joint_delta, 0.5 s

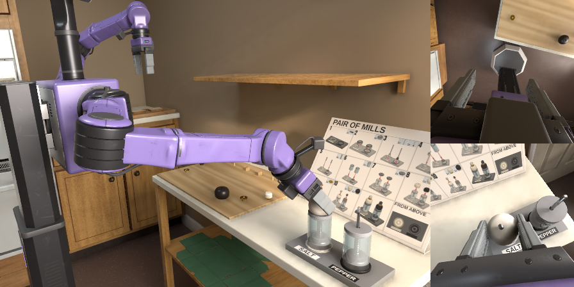R joints 93 118 76 110 -96 -45 -150, 418 -625 136, 64 -20 -74, -30 -95 0, 51. L joints 153 43 71 107 94 129 -164, 351 150 456, 0 0 -100, 0 -100 0, 94. Torso joints 732. Base. Camera -198 -1058 475, 57 79 -24, 80 -60 -5

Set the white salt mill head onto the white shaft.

R500500499498506502490517 B500500500
